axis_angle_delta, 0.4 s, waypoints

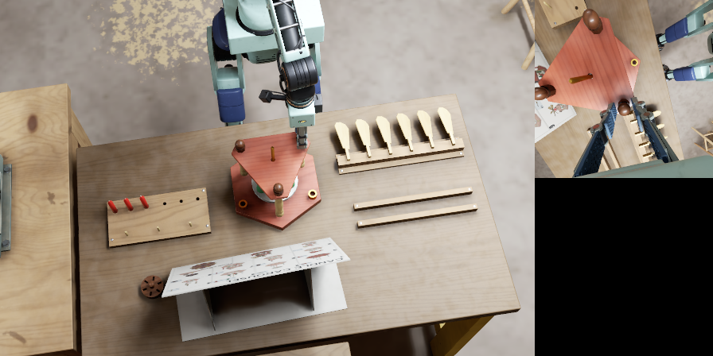R 442 43 186, 0 1 -100, -100 6 0, 34. Base. Camera 1286 -96 1747, -43 2 -90, 14 99 -4

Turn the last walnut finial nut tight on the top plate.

position: 0.0 0.0 0.0; rotation: 0.00 -0.02 1.00 48.8
